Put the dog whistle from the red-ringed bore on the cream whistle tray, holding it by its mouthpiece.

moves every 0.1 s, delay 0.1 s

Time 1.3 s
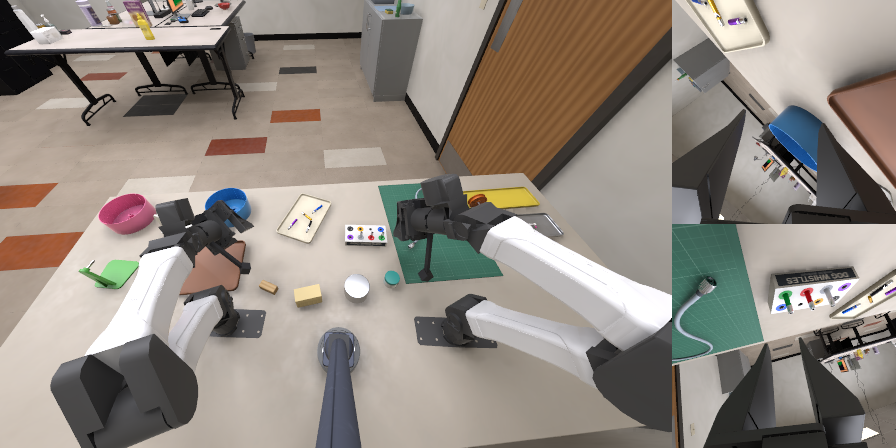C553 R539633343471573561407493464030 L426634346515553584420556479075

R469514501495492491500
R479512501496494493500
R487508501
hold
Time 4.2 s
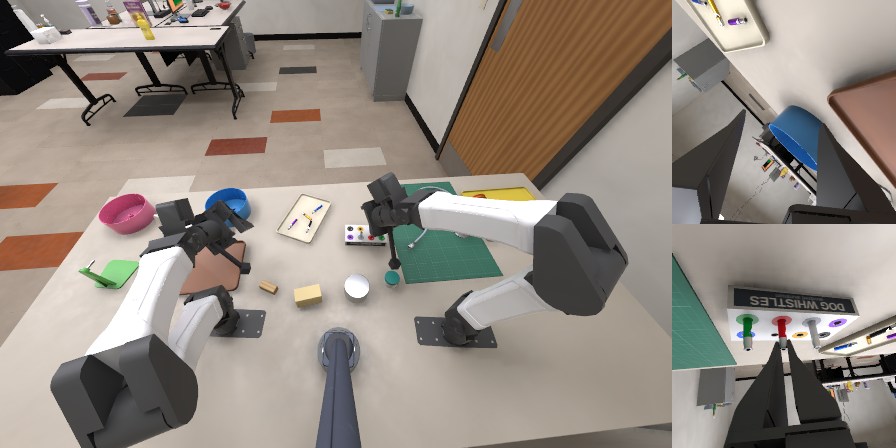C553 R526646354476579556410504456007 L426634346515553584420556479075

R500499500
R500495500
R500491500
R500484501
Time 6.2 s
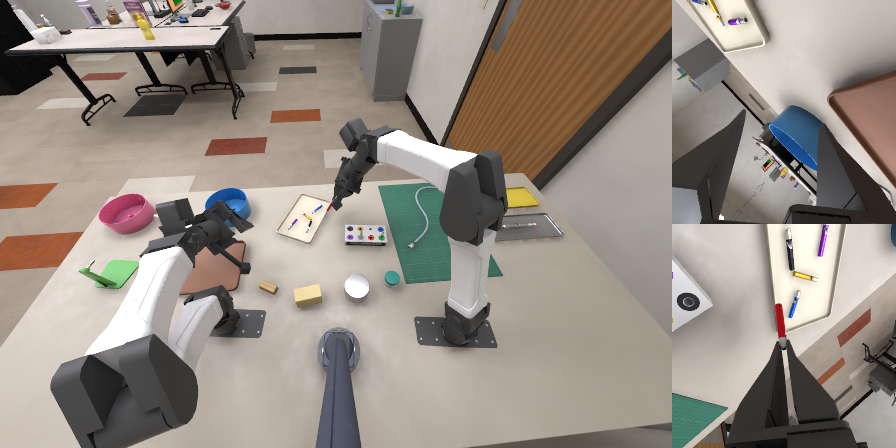C553 R493632378459586530414453518007 L426634346515553584420556479075

R469516521487513512500
R470517520487513512500
R470518519487513511500
R473518517488512511500
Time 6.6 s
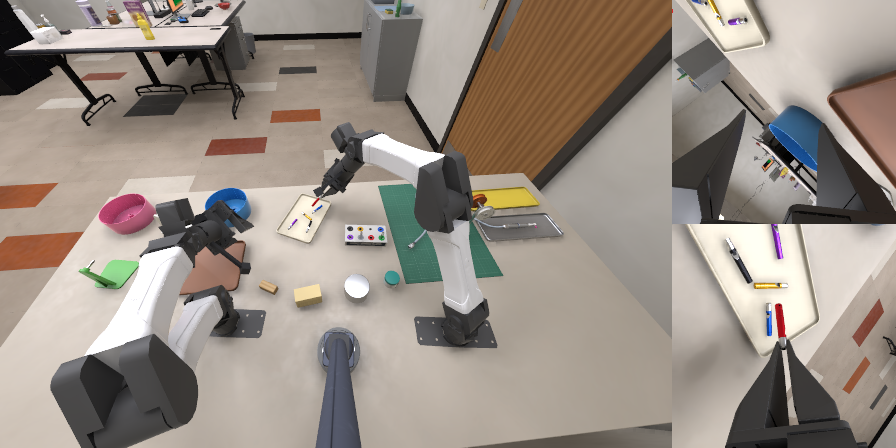C553 R481638385451584524427445540007 L426634346515553584420556479075

R478516517490511509500
R483513513492508507500
R488510510495506505500
R493506505497504503500
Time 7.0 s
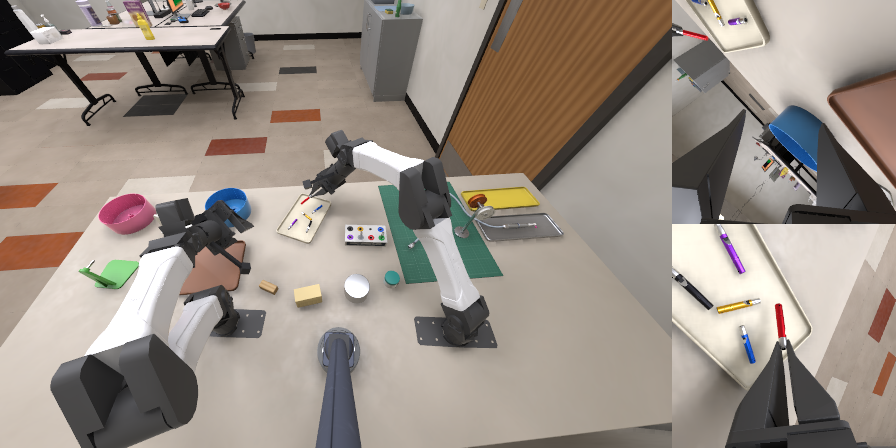C553 R474644391445581520439444556007 L426634346515553584420556479075

hold
R499500501
R499500501500500501500
hold
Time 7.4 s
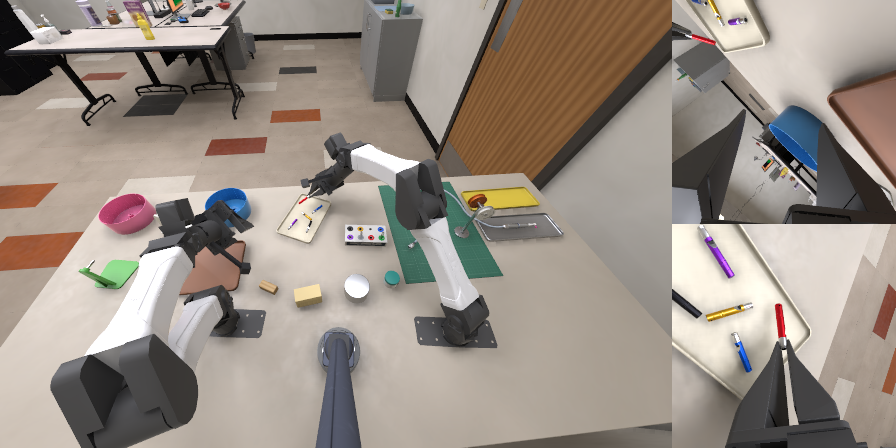C553 R473645392444580520441444558007 L426634346515553584420556479075

R498501500
R495506498
R493512497
R494515497
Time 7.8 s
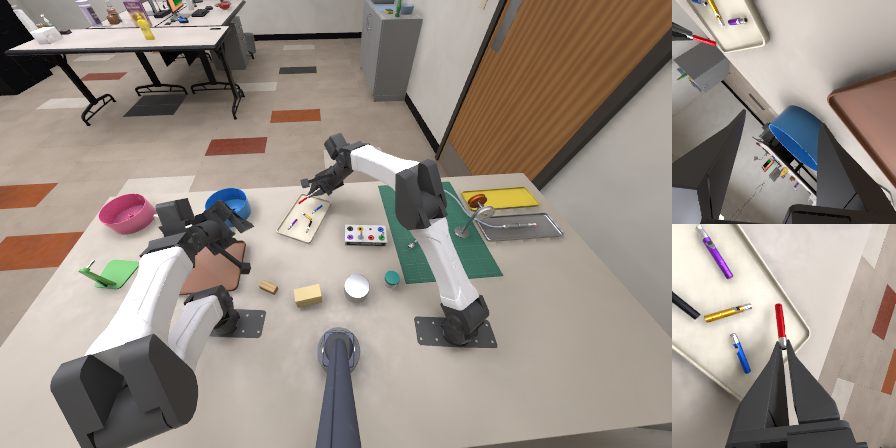C553 R471647391444580520441444558007 L426634346515553584420556479075

R496515499
R499516506
R500517512
R499512510
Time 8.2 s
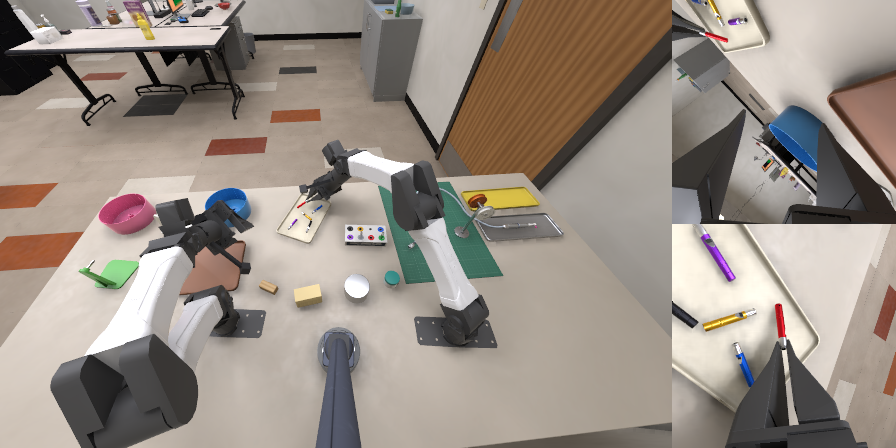C553 R470652392443580520442444558007 L426634346515553584420556479075

hold
hold
hold
hold
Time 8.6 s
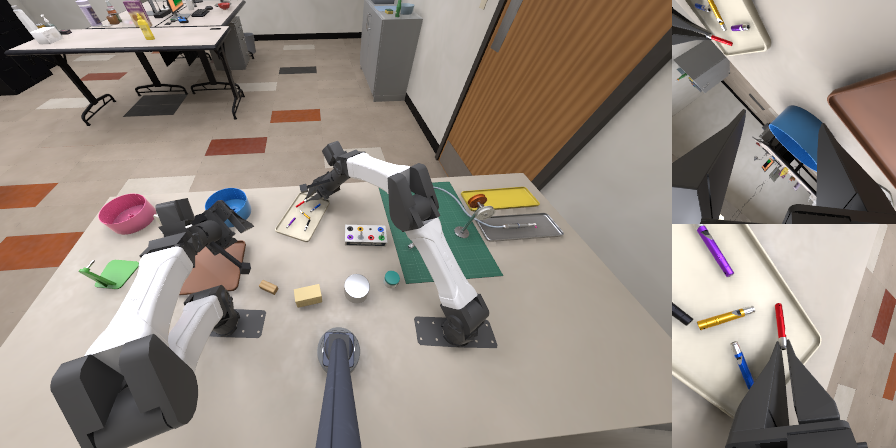C553 R469653394441578520442442558007 L426634346515553584420556479075

hold
R505507502500501497509
hold
R504506501
